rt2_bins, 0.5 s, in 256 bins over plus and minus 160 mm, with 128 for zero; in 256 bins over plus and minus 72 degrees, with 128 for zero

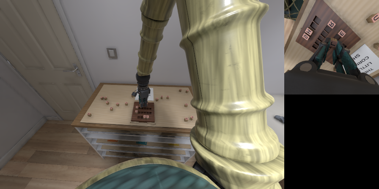R 589 -225 93, -3 0 -100, 100 -5 -3, 19. Head -22 41. Camera 128 -32 620, 70 -28 -66, -37 -93 0

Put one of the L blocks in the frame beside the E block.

0 132 132 126 127 126 101 255 128 128
